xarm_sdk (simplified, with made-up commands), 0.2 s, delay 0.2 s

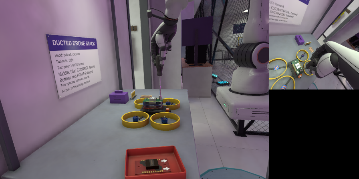R 489 71 1143, 1 2 -100, 51 -86 -1, 26, tips 21 43 176, 34 91 178, 9 89 178, -14 60 79, -31 59 72. Base. Camera 383 887 1215, 28 -93 -25, -96 -27 -8
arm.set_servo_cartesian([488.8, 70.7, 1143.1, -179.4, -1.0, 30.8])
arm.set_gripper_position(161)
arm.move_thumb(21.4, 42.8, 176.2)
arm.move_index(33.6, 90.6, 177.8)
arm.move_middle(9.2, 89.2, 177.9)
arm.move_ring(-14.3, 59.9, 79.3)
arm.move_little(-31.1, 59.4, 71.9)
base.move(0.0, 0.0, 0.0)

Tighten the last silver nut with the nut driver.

arm.set_servo_cartesian([490.2, 71.7, 1140.2, -179.4, 0.2, -19.8])
arm.set_gripper_position(70)
arm.move_thumb(22.3, 57.9, 172.1)
arm.move_index(32.4, 83.4, 175.9)
arm.move_middle(8.8, 82.0, 175.1)
arm.move_ring(-14.3, 59.7, 79.4)
arm.move_little(-30.5, 59.3, 71.8)
base.move(0.1, -0.2, 0.0)
